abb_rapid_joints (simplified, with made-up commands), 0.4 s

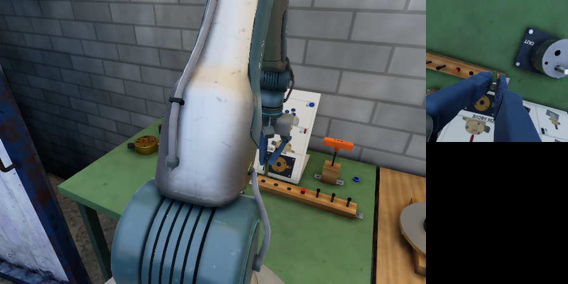R joints -5 33 114 0 33 8, 526 47 138, 0 0 -100, 4 100 0, 10. Torso joints 253. Base. Camera -131 -104 601, 77 37 -52, 43 -90 -2
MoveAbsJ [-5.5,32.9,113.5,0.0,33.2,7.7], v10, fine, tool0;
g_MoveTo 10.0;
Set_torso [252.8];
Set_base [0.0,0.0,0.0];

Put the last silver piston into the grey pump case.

MoveAbsJ [-16.5,28.5,119.8,0.6,31.4,18.2], v300, fine, tool0;
g_MoveTo 0.3;
Set_base [0.2,-0.2,0.0];
